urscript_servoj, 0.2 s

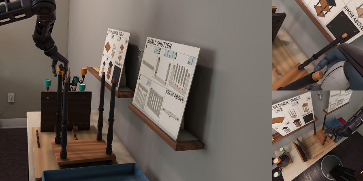R joints 116 22 -128 126 50 -57 107, 447 -6 417, -1 0 -100, 97 24 -1, 16, tips 12 19 104, 13 59 106, 5 36 61, -8 34 54, -18 33 48. Torso joints 903. Base. Camera 271 -1473 707, 36 91 -23, 93 -35 9
servoj([2.0200, 0.3788, -2.2381, 2.1999, 0.8753, -0.9868, 1.8711])
rq_move(204)
set_thumb([0.012, 0.019, 0.104])
set_index([0.013, 0.059, 0.106])
set_middle([0.005, 0.036, 0.061])
set_ring([-0.008, 0.034, 0.054])
set_little([-0.018, 0.033, 0.048])
set_torso([0.903])
set_base([0.000, 0.000, 0.0000])

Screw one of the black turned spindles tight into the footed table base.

servoj([2.0031, 0.5101, -2.2374, 2.1625, 0.8991, -0.6995, 1.3752])
rq_move(228)
set_thumb([0.013, 0.024, 0.104])
set_index([0.013, 0.054, 0.106])
set_middle([0.005, 0.037, 0.062])
set_ring([-0.008, 0.034, 0.055])
set_little([-0.018, 0.033, 0.049])
set_torso([0.902])
